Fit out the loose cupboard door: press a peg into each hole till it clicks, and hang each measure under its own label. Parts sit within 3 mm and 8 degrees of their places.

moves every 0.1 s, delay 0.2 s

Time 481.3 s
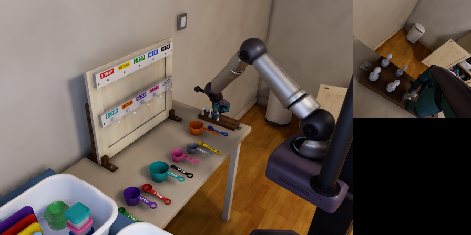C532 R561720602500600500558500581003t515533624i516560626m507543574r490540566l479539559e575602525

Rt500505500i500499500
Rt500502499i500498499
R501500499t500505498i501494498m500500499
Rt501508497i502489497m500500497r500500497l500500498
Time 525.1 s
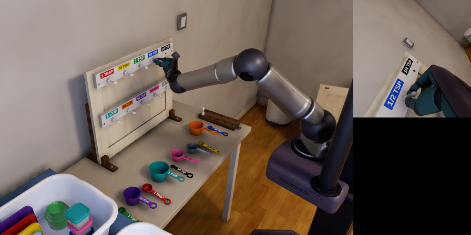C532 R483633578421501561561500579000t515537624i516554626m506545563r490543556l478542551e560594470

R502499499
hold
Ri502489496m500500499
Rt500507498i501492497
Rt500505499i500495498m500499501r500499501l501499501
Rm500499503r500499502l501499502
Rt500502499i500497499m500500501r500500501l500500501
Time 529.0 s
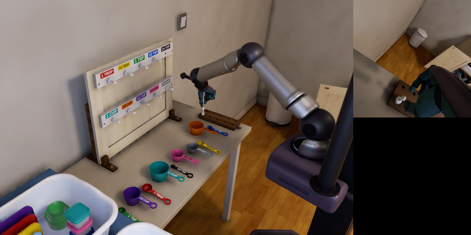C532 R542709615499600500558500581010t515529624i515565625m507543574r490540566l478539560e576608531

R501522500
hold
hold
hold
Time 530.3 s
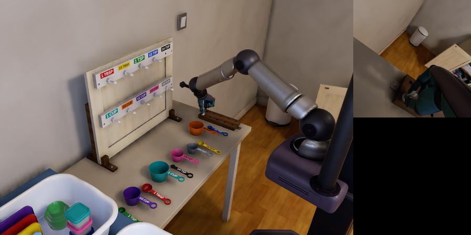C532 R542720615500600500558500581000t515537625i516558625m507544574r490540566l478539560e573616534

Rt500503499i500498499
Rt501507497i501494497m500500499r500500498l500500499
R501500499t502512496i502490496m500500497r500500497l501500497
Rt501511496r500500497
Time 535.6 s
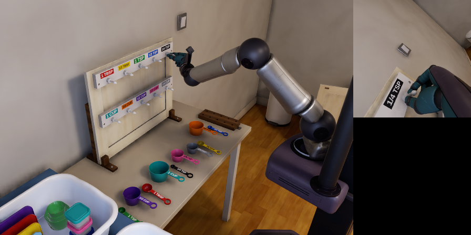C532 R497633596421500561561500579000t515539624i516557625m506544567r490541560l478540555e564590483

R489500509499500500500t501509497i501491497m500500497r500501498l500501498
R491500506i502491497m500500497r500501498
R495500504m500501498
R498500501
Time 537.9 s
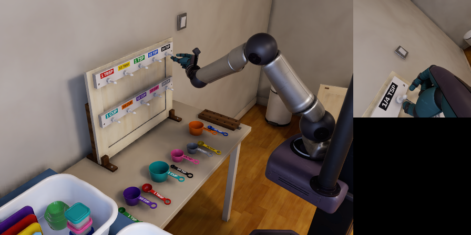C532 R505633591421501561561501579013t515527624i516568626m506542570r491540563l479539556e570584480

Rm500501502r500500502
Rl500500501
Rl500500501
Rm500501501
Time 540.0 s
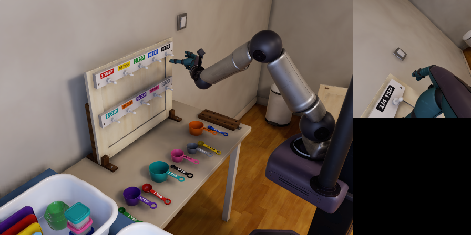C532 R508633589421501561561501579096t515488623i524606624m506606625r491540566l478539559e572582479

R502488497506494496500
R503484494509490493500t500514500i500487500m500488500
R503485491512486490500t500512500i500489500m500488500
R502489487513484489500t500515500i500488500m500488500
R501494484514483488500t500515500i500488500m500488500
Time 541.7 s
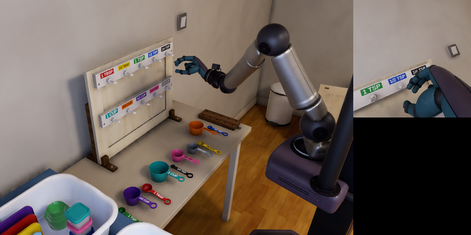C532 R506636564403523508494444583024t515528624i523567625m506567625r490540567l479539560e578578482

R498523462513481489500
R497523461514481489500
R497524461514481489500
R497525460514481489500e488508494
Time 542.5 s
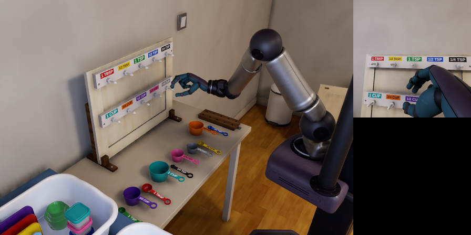C532 R503652539414548481450431552026t515526624i524567625m506567626r490540567l479539560e572582481

R497527461514481489500
R496527462514481489500
R496527463513481489500
R497527464513480489500
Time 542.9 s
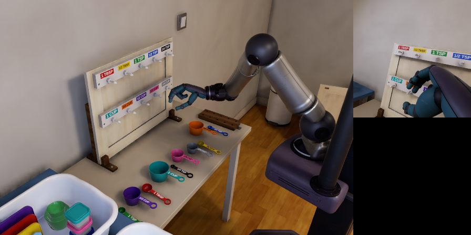C532 R502661526427562472432433529026t515526624i524567625m506567626r490540567l479539560e569585478

R497528464513480489500
R497527465514480489500e489510482
R497527466514481489500e489511480
R497527467514481489500
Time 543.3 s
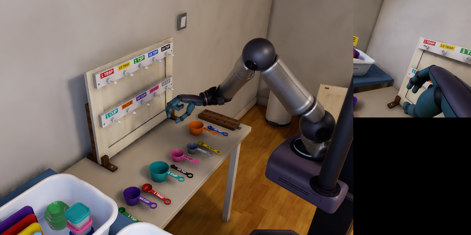C532 R501671514441574468421439504026t515526624i524567625m506567626r490540567l479539560e566587474

R497526469514481489500
R497526470514481490500
R497525472514481490500
R498525474514481490500
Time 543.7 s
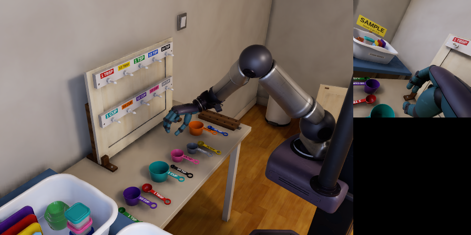C532 R500680504458585469416451479026t515526624i524567625m506567626r490540567l479539560e563590468

R498524475514480490500
R498524477514480490500
R498523479514481490500e491517478
R498523480514481490500
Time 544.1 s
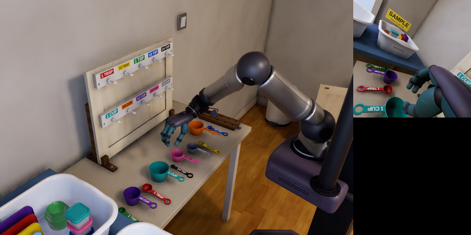C532 R500688496474593476418465455026t515526624i524567625m506567626r490540567l479539560e560594462

R498524481514481490500
R498525484515481490500
R499527487513483491500
R499529490511486493500
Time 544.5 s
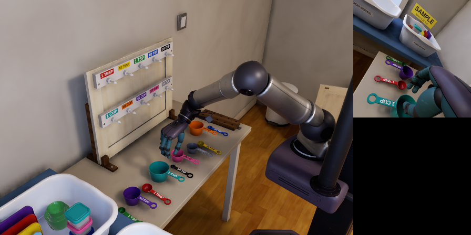C532 R499695490487598485426480436026t515526624i524567625m506567626r490540567l479539560e558599455

R501525494508490495500
R501516497
R501507499502497499500
hold
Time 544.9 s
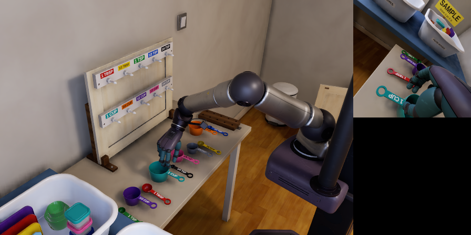C532 R499705486499600498438498421026t515526624i524567625m506567626r490540567l479539560e555605451

hold
hold
R501506499
R501514499500499500500
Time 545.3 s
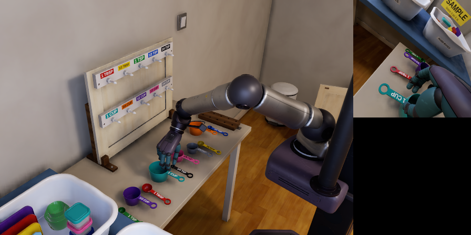C532 R499707486500600500440500420026t515526624i524567625m506567626r490540567l479539560e554607451

R501521499
R501523499
R501522499
R501519500
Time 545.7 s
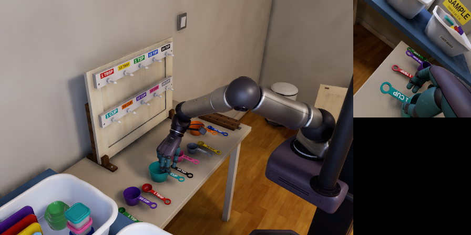C532 R499712486500600500441500419026t515526624i524567625m506567626r490540567l479539560e553609451

R501512500e495511499
hold
hold
hold
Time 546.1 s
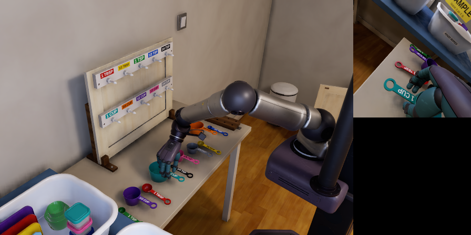C532 R499717486500600500441500419026t515526624i524567625m506567626r490540567l479539560e550613452

hold
Rt500505500i500496500m500495500
hold
Ri500495500m500494500
Rt500504500i500495500m500494500
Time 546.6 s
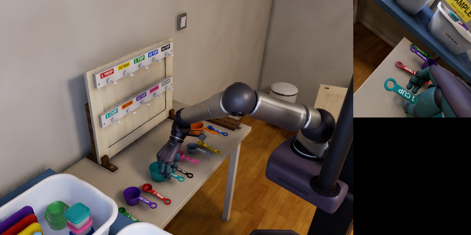C532 R499718486500600500441500419022t515528624i524566625m506565626r490540567l479539560e550614451

Ri500495500m500494500
Rt500499500i500495500m500500499
Rt500503499i499499499m500497498r500500499
Rt501512496i499497498m500494497r500500498l500500498
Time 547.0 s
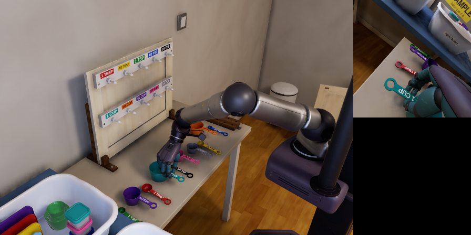C532 R499718486500600500441500419014t515531625i524560626m506560626r490540567l479539560e550614451

Rt502520494i498494498m500491497r500500497
Rt502521493i499491497m500490496r500500497l501500497
R501492500r500500497
R501480500t501518494r500500497l501501497
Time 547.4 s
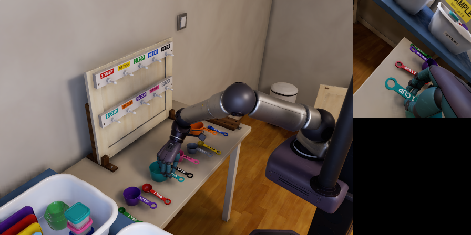C532 R499718486500600500441500419012t516533624i523560625m506559625r490540564l478539558e550614451

R501470501498503501500r500500497
R501466502495508504500r500500497l500500498
R500469503491513507500t502519493r500501497l500500498
R499474504488517509500
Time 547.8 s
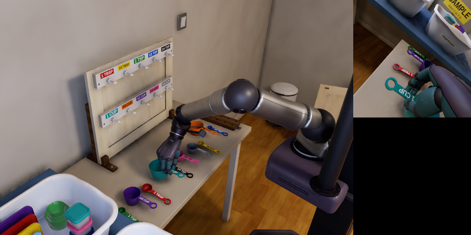C532 R499712486499600499440499420012t515532624i524559625m507559626r490540561l479540555e552611451

R498480504487520509500r500501497l500501498
R497484505486521510500
R497486505486521510500e504491511
R496487506486521510500m498489495r500501499l500501499
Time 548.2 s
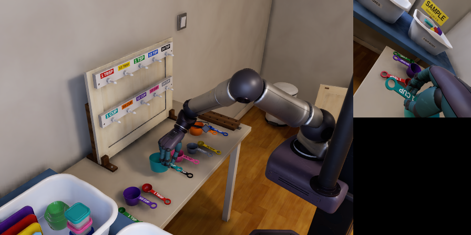C532 R497704487489599488427484433012t515533624i524559625m507559626r490541557l478541552e555604454

R495489506486521510500
R494490506486521510500
R494491506486521510500
R494491507486521510500
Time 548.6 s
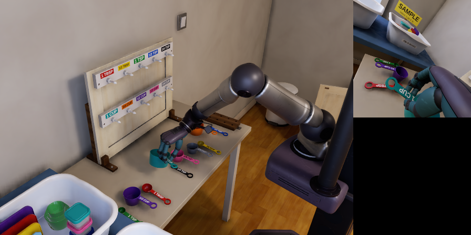C532 R495700488475594477417467455012t515533624i524559625m506559626r490542556l478542551e556601458

R493492507487521510500
R493493507487521510500
R492493506487521510500e497503503
R491494507486521510500
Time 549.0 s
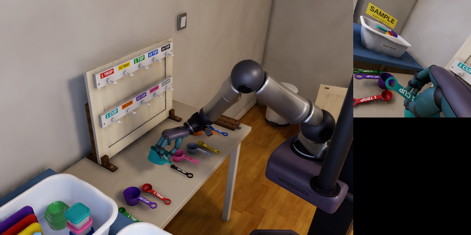C532 R492698490459587471414453481011t515532624i524559625m505559625r490542556l478542551e557599461

R491494507486521510500
R491495507486521510500
R491495507487521510500
R490495507487521510500
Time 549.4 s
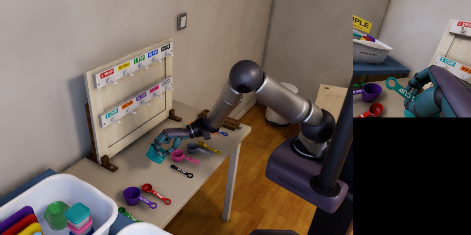C532 R488696492444577470418443508011t516532624i524559625m505559625r490542556l478542551e556600462

R489496507487521510500
R489496507486521510500
R489496507486521510500e496508496
R489496507486521510500
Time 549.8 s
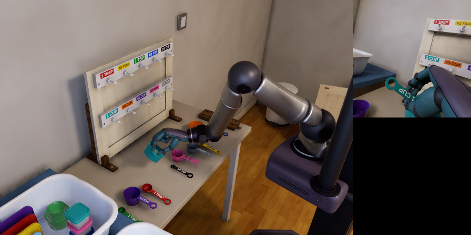C532 R484694494430566474429438534011t516532624i524559625m505559625r490542556l478542551e555601463

R488497507486521510500
R488498506486521510500
R488498507486521510500
R488497507487521510500
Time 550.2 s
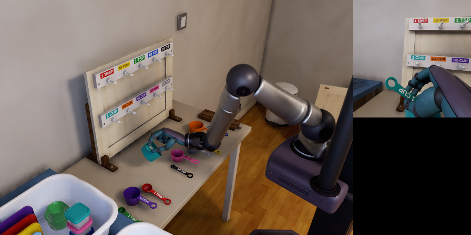C532 R479693497418554482446438558011t516532624i524559625m505559625r490542556l478542551e554603462

R488498507487521510500
R488498507486522510500
R487498507486522510500
R487498507486522510500
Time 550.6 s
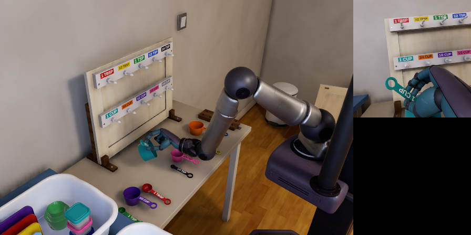C532 R475692499410543494468444576011t516532624i524559625m505559625r490542556l478542551e552605462

R487498507486521510500
R487498506486521510500
R487498506486521510500
R487498506486521510500
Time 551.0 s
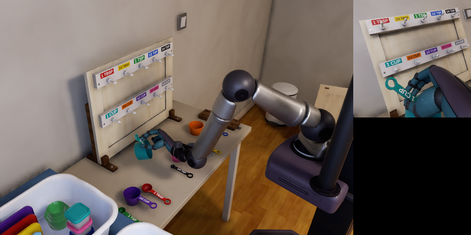C532 R470691502406533510493454589011t516532624i524559625m505559625r490542556l478542551e551607462

R487498507486521509500
R486498507486521509500
R486498507486521509500
R486498507487521510500
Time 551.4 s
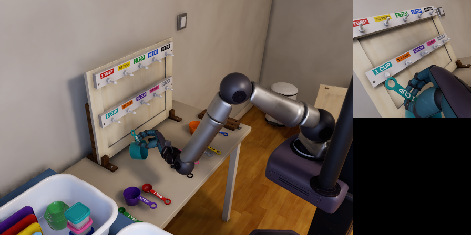C532 R466690505407526527518469593011t516532624i524559625m505559625r490542556l478542551e549610463

R485499508487521510500t501519494i498491497m500491496r499501499
R483498509486521510500
R481499511487519509500
R479498514489516507500
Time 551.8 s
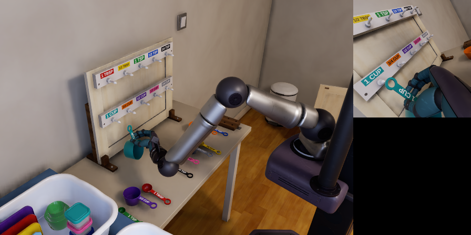C532 R461690508413522544542485590012t515532624i524559625m506559625r490542556l478542551e547615465

R481499513493511505500
R488499509496506503500
hold
hold
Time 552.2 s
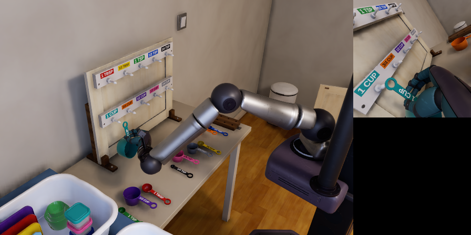C532 R454690512420521556557499582012t515532624i524559625m506559625r490543556l478542551e544622468

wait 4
R501498499
R500498499
hold
hold
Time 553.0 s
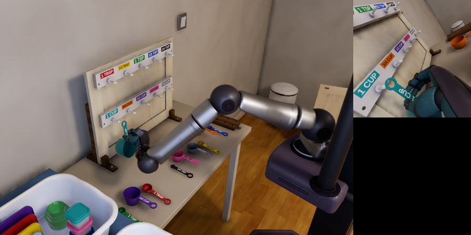C532 R453690513420521557558500581012t515532624i524559625m506559625r490543556l478542551e543623469

hold
hold
R497499503502500499500
R493499506503500498500
R490499509
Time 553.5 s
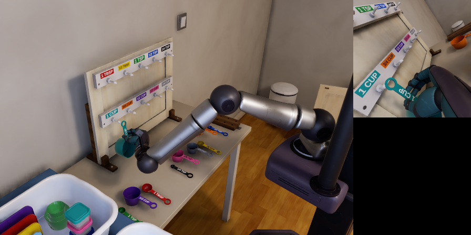C532 R453690513420521557558500581012t515532624i524559625m506559625r490543556l478542551e543623469

R488499510502499499500
R488498510
R488498510
R490499508
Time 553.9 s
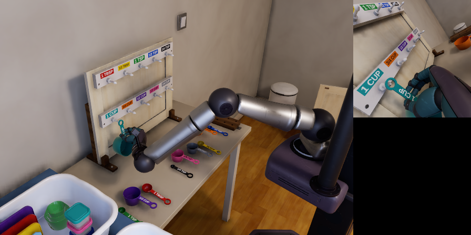C532 R450690515421521557558497582012t515532624i524559625m506559625r490543556l478542551e542627470

R492501507
R496503504
R499505502
hold
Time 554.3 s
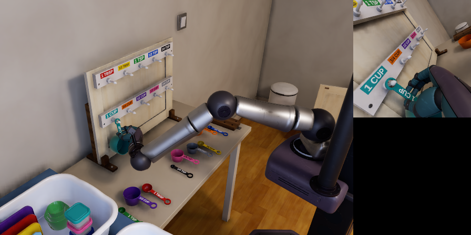C532 R446690518420521557557496582012t515532624i524559625m506559625r490543556l478542551e542630471

hold
R501500500
hold
hold
hold
